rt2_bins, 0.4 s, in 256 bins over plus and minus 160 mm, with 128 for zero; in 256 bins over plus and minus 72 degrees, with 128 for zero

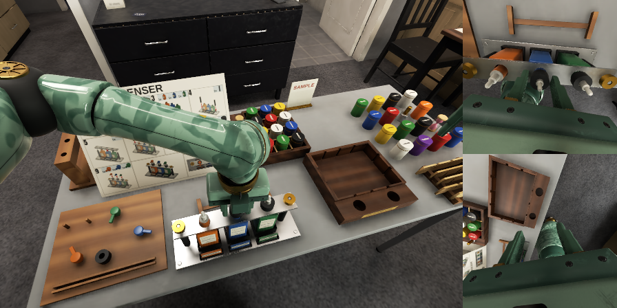R 415 -424 310, 1 1 -100, -71 -71 -1, 59. L 358 -12 145, 0 0 -100, 11 -99 0, 40. Base. Head 0 51. Camera 152 0 593, 63 0 -78, 0 -100 0

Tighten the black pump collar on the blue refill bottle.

0 128 128 128 128 128 128 118 128 128 128 128 128 132 163 128 128 128 128 128
